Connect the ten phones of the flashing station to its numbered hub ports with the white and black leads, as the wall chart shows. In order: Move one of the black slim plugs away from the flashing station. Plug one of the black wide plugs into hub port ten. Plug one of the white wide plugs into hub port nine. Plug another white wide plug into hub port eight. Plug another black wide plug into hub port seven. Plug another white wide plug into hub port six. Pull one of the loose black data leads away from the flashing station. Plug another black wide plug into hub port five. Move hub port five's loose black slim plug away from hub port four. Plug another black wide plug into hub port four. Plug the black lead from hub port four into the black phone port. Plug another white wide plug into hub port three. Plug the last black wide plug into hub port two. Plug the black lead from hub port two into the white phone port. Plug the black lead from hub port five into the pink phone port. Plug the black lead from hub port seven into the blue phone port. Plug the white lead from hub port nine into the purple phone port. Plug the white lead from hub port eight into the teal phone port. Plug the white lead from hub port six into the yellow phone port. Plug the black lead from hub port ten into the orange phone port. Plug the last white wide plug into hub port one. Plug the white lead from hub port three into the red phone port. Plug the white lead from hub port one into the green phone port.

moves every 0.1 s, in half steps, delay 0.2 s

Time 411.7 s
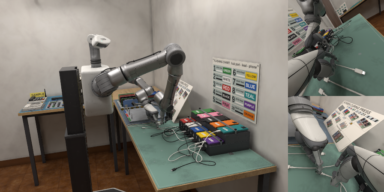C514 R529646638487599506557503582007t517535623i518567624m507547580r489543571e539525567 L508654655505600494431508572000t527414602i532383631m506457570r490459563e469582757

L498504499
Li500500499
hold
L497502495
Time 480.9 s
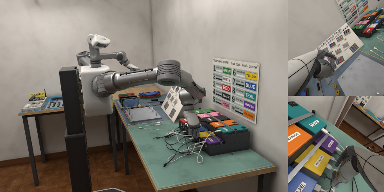C514 R565639567497596529519529406007t517534622i518567624m506547580r489543571e527540512 L479587737500600500400500498000t527414602i531381631m506457570r490459563e369538757

R450484461491582498500t500501500e495494497
R451498456488594501500e496502493
R452502454488598501500
R450502454488598503500
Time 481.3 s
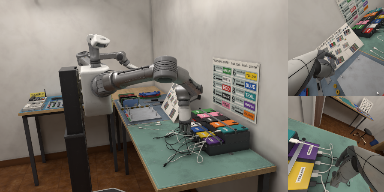C514 R556632560512597523474525407007t517534622i518567624m506547580r489543571e523536508 L479587737500600500400500498000t527414602i531381631m506457570r490459563e369538757

R450500454489598507500
R453498456490598509500
R455500455490598511500e471508466
R454500453493596512500e462504460
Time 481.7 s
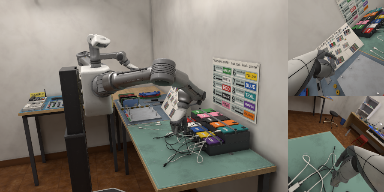C514 R546632550519598502417517446006t517535622i518567624m506547580r489543571e520538504 L479587737500600500400500498000t527414602i531381631m506457570r490459563e369538757

R456502453495596512500
R456504451498596511500
R455512447501592512500
R456540445500570510500
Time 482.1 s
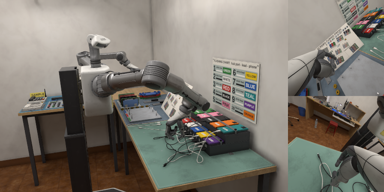C514 R536633540506599487401508514006t517535622i518567624m506547580r489543571e511539495 L479587737500600500400500498000t527414602i531381631m506457570r490459563e369538757

R461566448501546506500
R474560461500524502500
R484540477
R492518492
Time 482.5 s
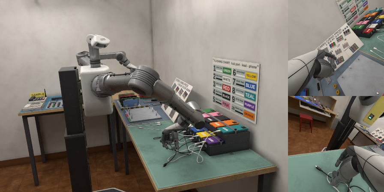C514 R527642529494599487417502556006t517535622i518567624m506547580r489543571e500543485 L479587737500600500400500498000t527414602i531381631m506457570r490459563e370538757

R496504499
hold
hold
hold
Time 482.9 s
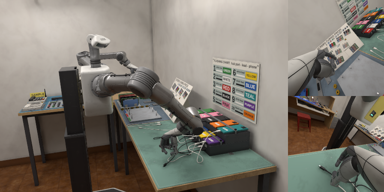C514 R526646527494599487418503557006t517535622i518567624m506547580r489543571e499544484 L479587737500600500400500498000t527414602i531381631m506457570r490459563e370538757

R489506488497502497500
R480514478494504493500
R470522468493506487500
R467528465490508486500
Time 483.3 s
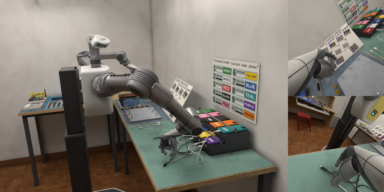C514 R525647525496599485419505558006t517535622i518567624m506547580r489543571e498544483 L479587737500600500400500498000t527414602i531381631m506457570r490459563e370538757

R478528474494506491500
R491524488497502497500
R503514493
R505504495
